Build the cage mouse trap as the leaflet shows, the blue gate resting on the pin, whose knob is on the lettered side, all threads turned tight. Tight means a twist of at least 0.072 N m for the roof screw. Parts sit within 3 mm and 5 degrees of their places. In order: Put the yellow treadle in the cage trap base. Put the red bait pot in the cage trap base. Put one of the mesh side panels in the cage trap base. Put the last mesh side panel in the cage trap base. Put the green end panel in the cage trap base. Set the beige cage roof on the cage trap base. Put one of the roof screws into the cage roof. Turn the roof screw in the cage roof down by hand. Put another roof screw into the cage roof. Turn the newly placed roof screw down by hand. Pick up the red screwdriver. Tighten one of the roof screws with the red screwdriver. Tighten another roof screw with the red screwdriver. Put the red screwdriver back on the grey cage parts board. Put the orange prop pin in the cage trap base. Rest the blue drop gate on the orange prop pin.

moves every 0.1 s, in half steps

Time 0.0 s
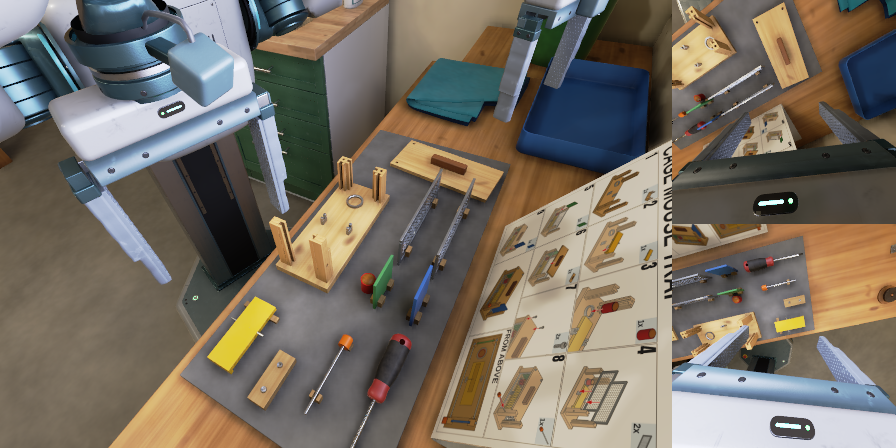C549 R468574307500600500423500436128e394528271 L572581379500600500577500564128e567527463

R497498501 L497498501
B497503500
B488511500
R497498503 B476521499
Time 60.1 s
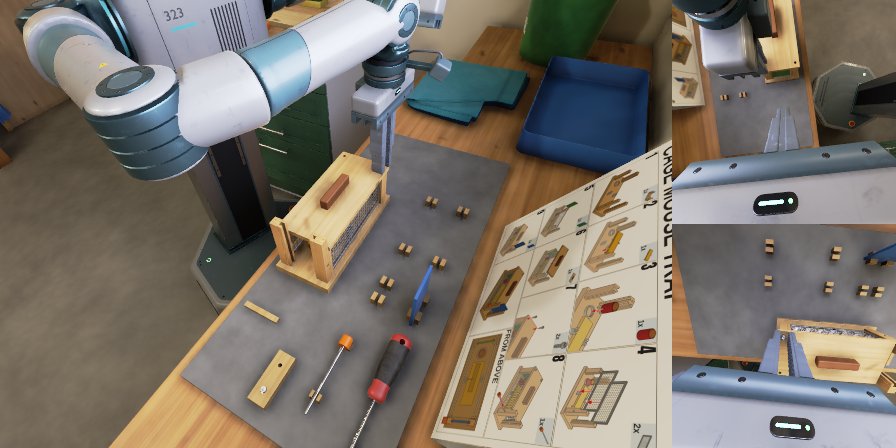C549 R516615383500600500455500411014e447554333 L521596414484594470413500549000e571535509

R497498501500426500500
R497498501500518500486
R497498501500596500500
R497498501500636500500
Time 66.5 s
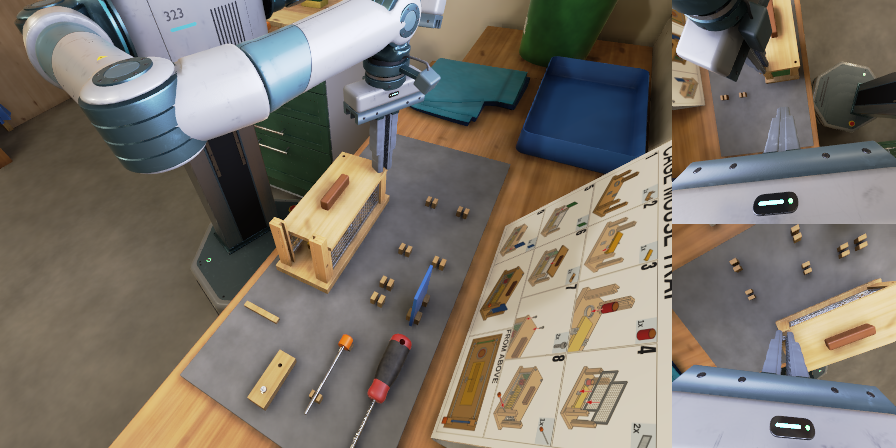C549 R516615383500600499408499461008e447551333 L521596414484594470413500549000e571536509

R497498501500652500500
R497498501500652500500
R497498501500652500500
R497498501500652500500
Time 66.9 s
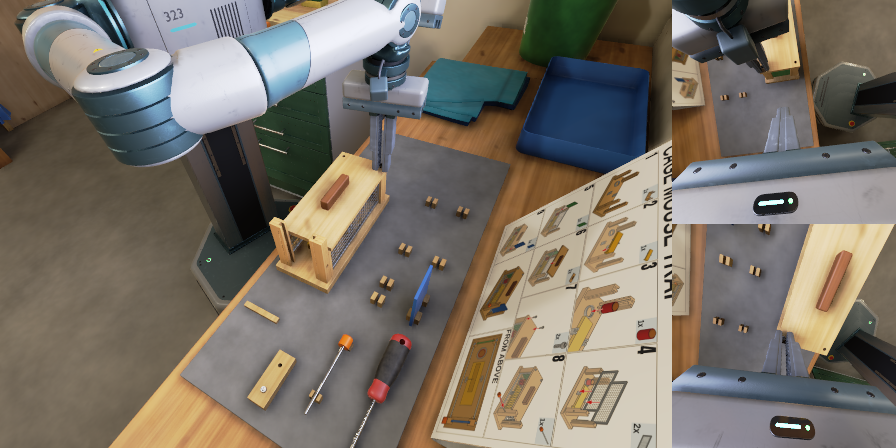C549 R516615383500600500410500544008e447549333 L521596414484594470413500549000e571536509

R498498499498652499500
R498498499498652499500
R498498499498652499500
R498498499500652500500
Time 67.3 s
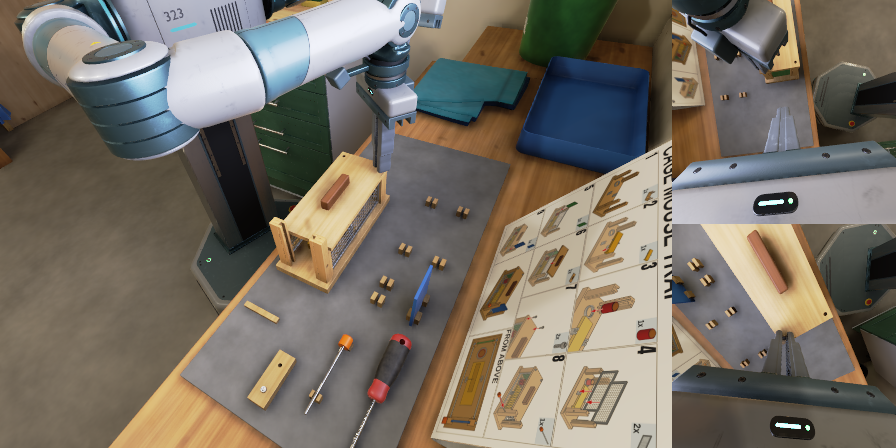C549 R516615383500600500474500596008e447547333 L521596414484594470413500549000e571536509

R498498499500652500500
R498498499500652500500e500476504
R497498501498652499500
R497498501498652499500
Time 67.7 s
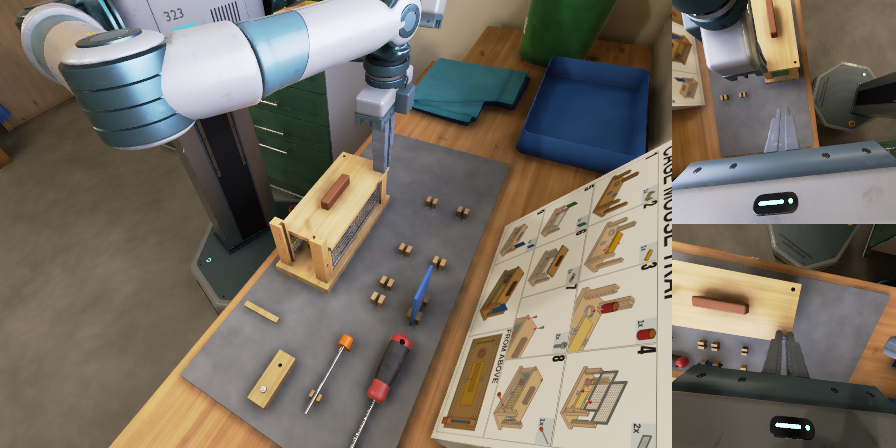C549 R516615383500600500556500583008e446543334 L521596414484594470413500549000e571536509

R497498501498652499500
R497498501500652500500
R496498500500650500500
R496498500500650500500
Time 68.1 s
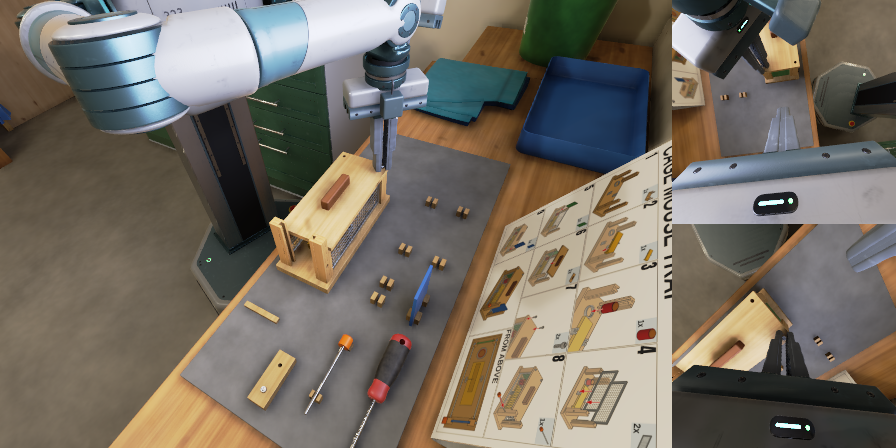C549 R516615383500600500599500513008e446540335 L521596414484594470413500549000e571536509

R496498500500650500500
R496498500500622500500e501470509
R496498500500578500500
hold
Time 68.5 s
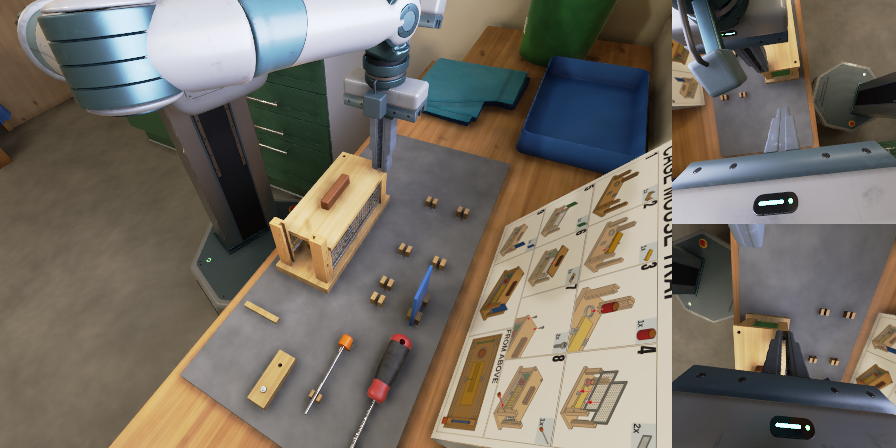C549 R516615383500600500583500445008e446535335 L521596414484594470413500549000e571535509

hold
hold
hold
R496498499500452500510
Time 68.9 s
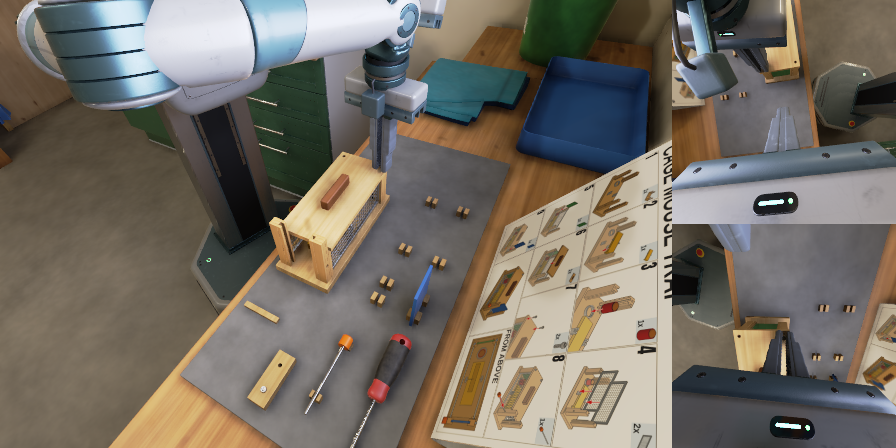C549 R516615383500600500580500441008e446535336 L521596414484594470413500549000e571535509

R496498499500404500506
R498498499500366500500
R497498501500354500500
R497498501500350500500
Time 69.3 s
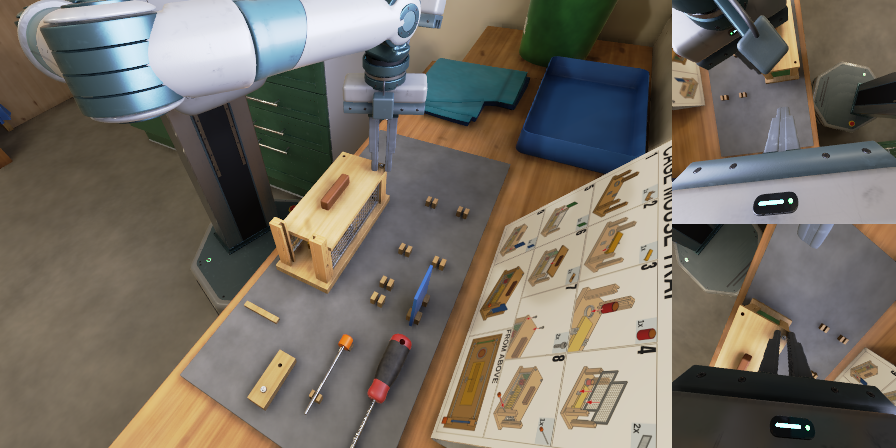C549 R516615383500600500600500497014e446538335 L521596414484594470413500549000e571535509

R497498501500348500500
R497498501500348500500
R498500499500348500500
R498498499500348500500
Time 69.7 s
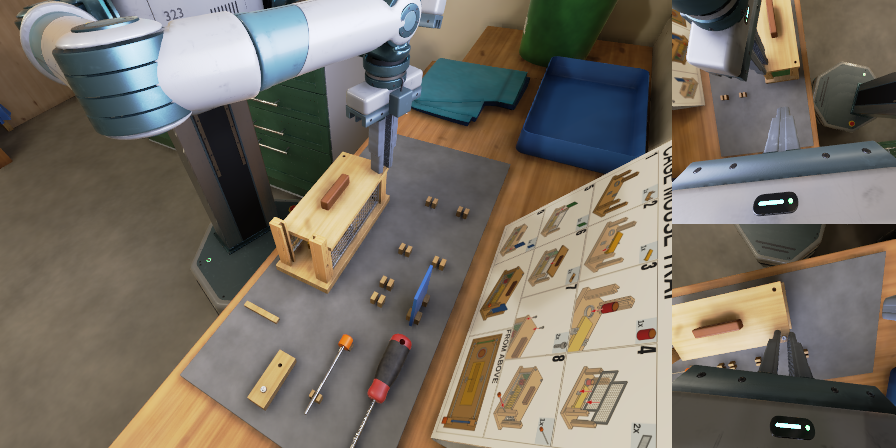C549 R516615383500600500568501574014e446542334 L521596414484594470413500549000e571536509

R497498501500348500500
R497498501500348500500
R497498501501348498500
R496498500500348500500
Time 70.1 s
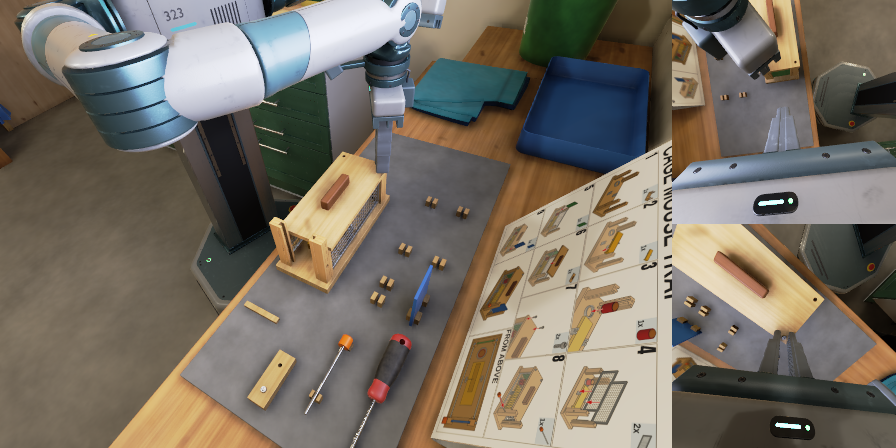C549 R516615383500600499489501599014e447545334 L521596414484594470413500549000e571536509

R496498500502348501500
R497498501500350500500
R498498499500350500500
R498498499500348500500e504512501
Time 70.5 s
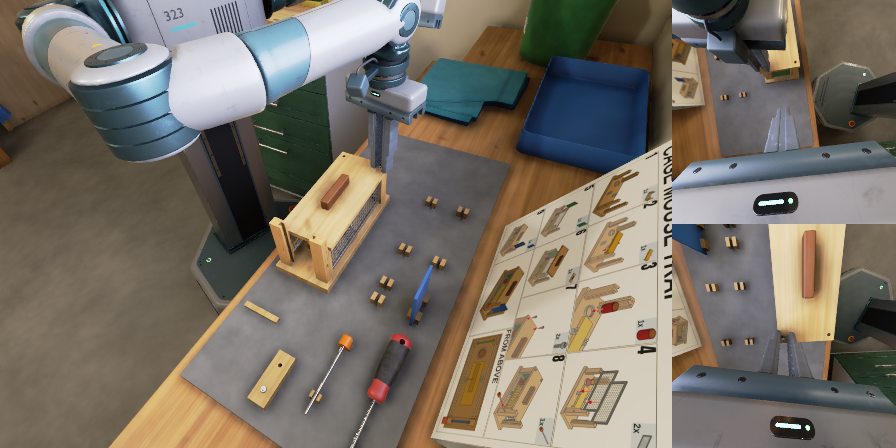C549 R516615383500600499418500557014e447548333 L521596414484594470413500549000e571536509

R498498499500348500500
R497498501502348501500
R497498501500348500500
R496498500500348500500
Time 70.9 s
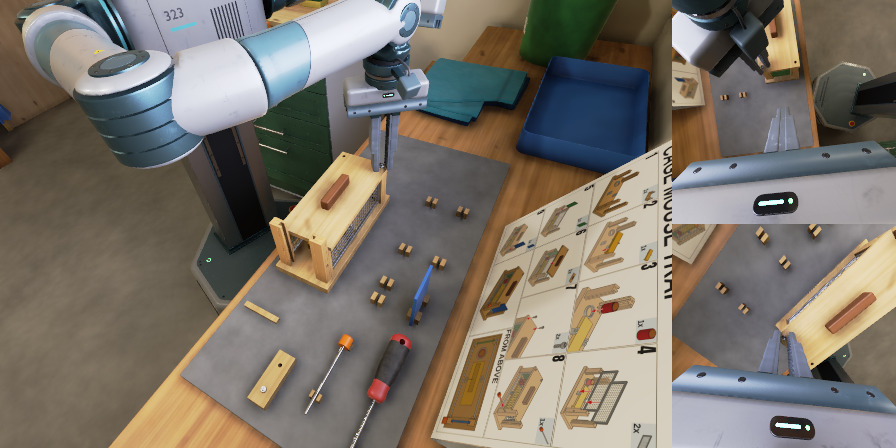C549 R516615383500600500403500475014e447550333 L521596414484594470413500549000e571535509

R496498499500348500500
R498498499500350500500
R498498499500350500500
R497500501500354500500
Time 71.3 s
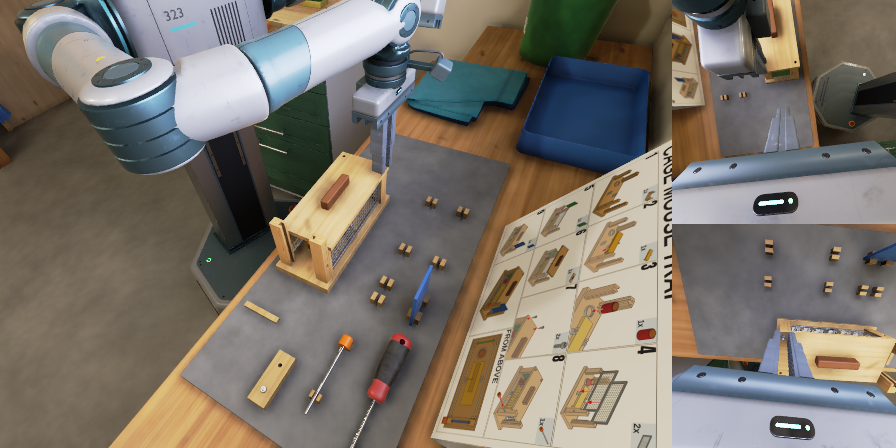C549 R516615383500600500455500411014e447552333 L521596414484594470413500549000e571535509

R497500501500424500500
R497498501500516500486
R497498501500598500500
R496498500500636500500e503488503
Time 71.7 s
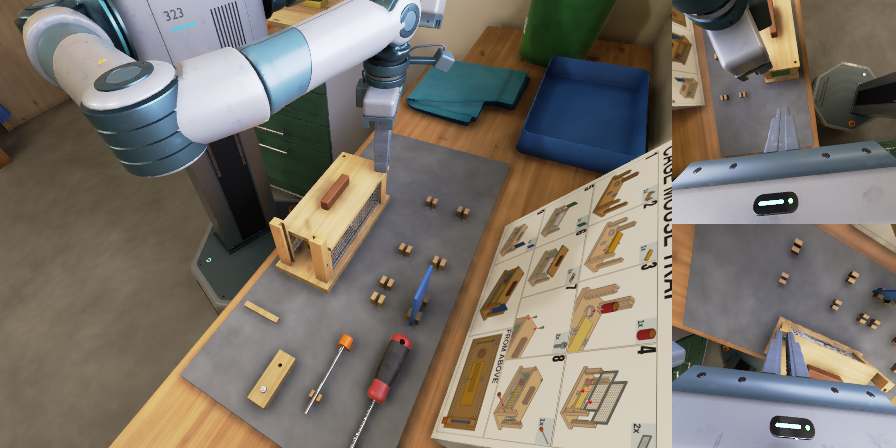C549 R516615383500600500468500405008e447552333 L521596414484594470413500549000e571536509

R496498500500648500500
R497498501500650500500
R497498501500652500500
R497498501500652500500
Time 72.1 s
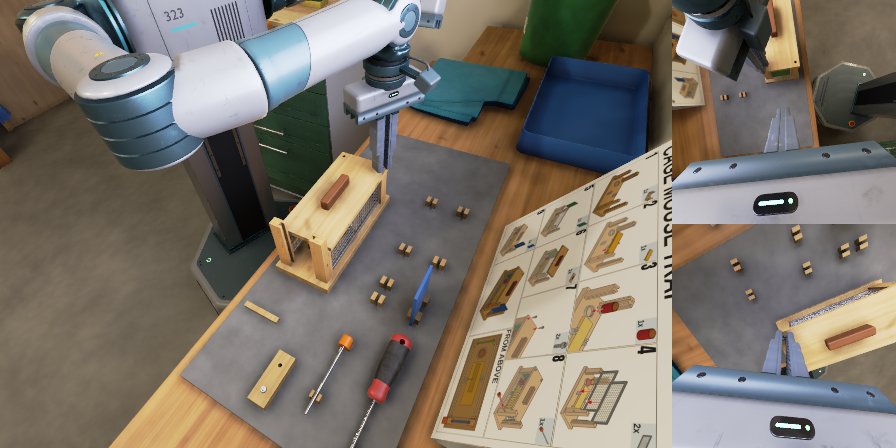C549 R516615383500600500413500451008e447550333 L521596414484594470413500549000e571536509

R497498501500652500500
R497498501500652500500
R497498501500652500500
R497498501500652500500
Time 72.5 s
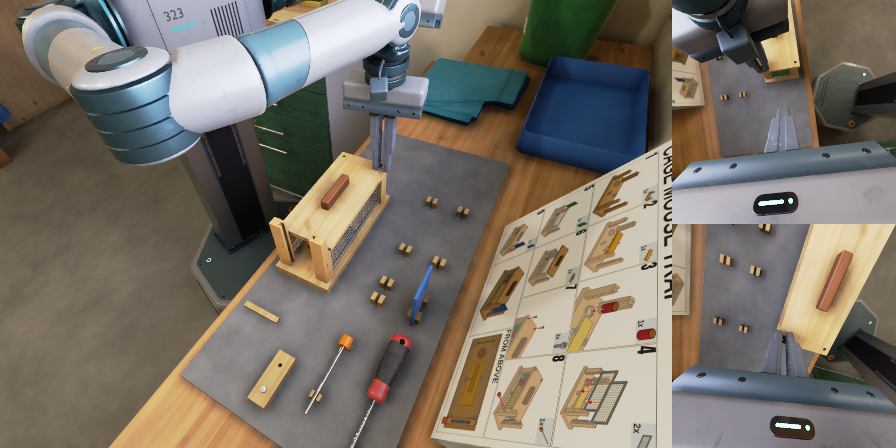C549 R516615383500600500410500543008e447548333 L521596414484594470413500549000e571536509

R497498501500652500500
R497498501500652500500e499482502
R497498501500652500500
R497498501498652499500
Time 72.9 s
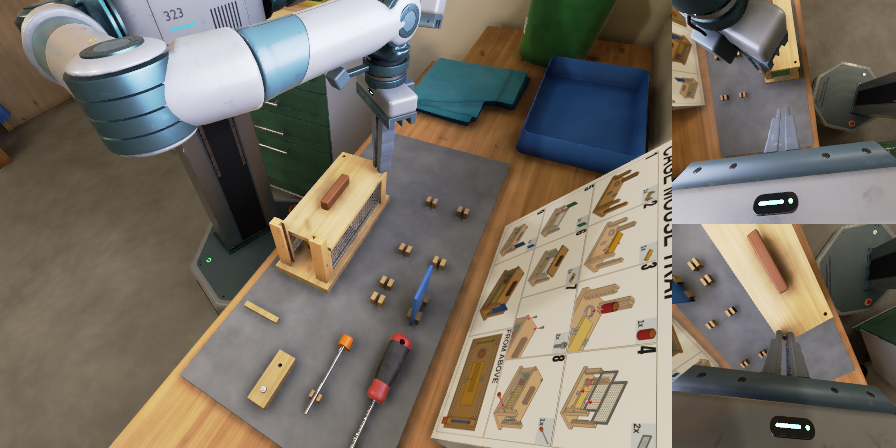C549 R516615383500600500463500593008e446545334 L521596414484594470413500549000e571535509

R497498501500652500500
R497498501500652500500
R497498501500652500500
R497498501500652500500
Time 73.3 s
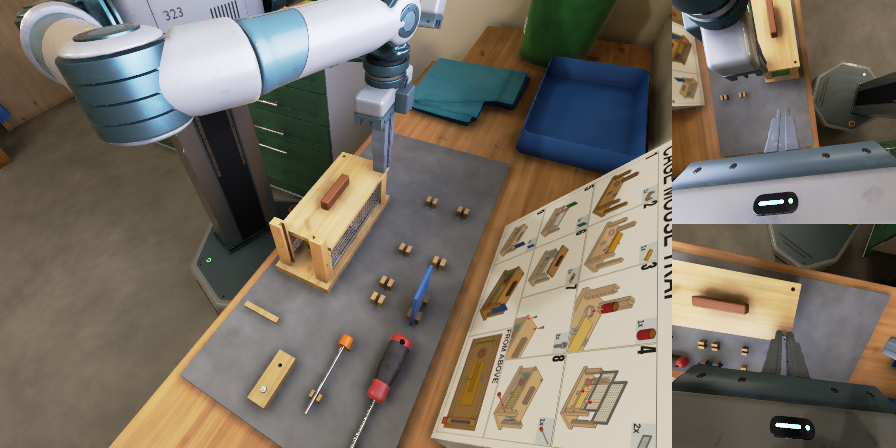C549 R516615383500600500555500583008e446543334 L521596414484594470413500549000e571535509

R497498501500652500500
R497498501500652500500
R497498501500652500500
R497498501500652500500e503472510
